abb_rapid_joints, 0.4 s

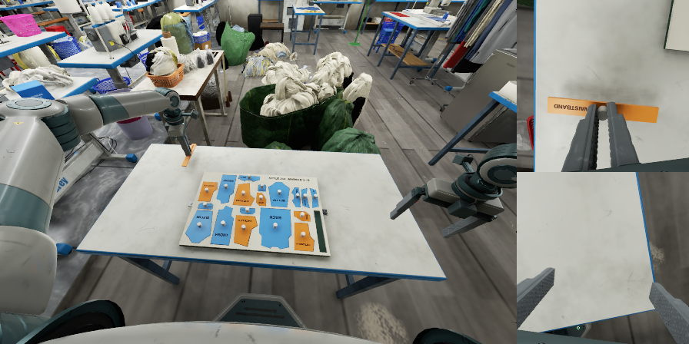R joints 85 86 -93 128 -96 83 63, 406 -468 111, 0 0 -100, -36 -93 0, 128. L joints 89 39 -106 66 96 -74 -51, 734 374 54, 1 0 -100, -97 -24 -1, 13. Torso joints 704. Base. Head 4 49. Camera 133 4 626, 66 4 -75, 7 -100 0
T_ROB_R: MoveAbsJ [84.8,86.4,-93.0,127.7,-95.7,83.5,63.0], vmax, fine, tool0;
T_ROB_R: g_MoveTo 128.0;
T_ROB_L: MoveAbsJ [88.9,39.2,-106.3,65.6,96.2,-73.8,-50.6], vmax, fine, tool0;
T_ROB_L: g_MoveTo 12.6;
Set_torso [703.7];
Set_base [0.0,0.0,0.0];
Set_head [3.8,48.7];

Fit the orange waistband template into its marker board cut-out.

T_ROB_R: MoveAbsJ [84.6,86.3,-93.2,127.7,-95.9,83.2,63.0], vmax, fine, tool0;
T_ROB_L: MoveAbsJ [91.6,40.0,-106.3,80.5,93.7,-74.9,-36.4], vmax, fine, tool0;
T_ROB_L: g_MoveTo 0.0;
Set_torso [705.7];
Set_base [0.1,-0.1,0.0];
Set_head [3.7,48.7];
